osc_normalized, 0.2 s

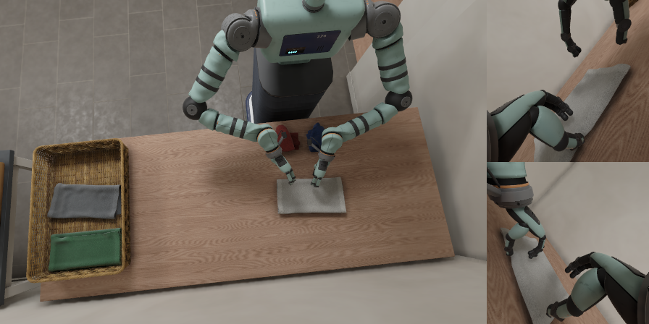R 506 -86 98, 39 19 -90, 81 39 43, 59, tips 12 4 105, 18 75 105, 3 75 105. L 525 37 41, 29 -10 -95, -90 29 -31, 35, tips 13 -16 104, 18 -63 105, 3 -64 105. Base. Camera 651 -268 1186, -20 1 -98, 9 100 -1

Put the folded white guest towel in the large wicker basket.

[0.001, 0.000, -0.054, 0.000, 0.000, 0.000, -0.47, 0.000, 0.000, 0.000, 0.000, 0.000, 0.000, 0.000, 0.000, 0.000, 0.001, -0.001, -0.068, -0.006, -0.018, 0.001, 0.24, 0.000, -0.006, 0.000, 0.000, 0.007, 0.000, 0.000, 0.007, 0.000, 0.000, 0.000, 0.000]
